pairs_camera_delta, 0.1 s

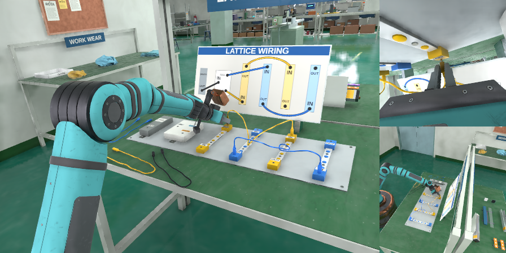R 161 -27 1211, 71 22 67, -62 -26 74, 11. Camera 503, -9 -92 -39

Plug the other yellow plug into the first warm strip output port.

position x=+1 y=+14 z=+6 rotation rx=-1.0 ry=-0.1 rz=+0.5 grip=-10
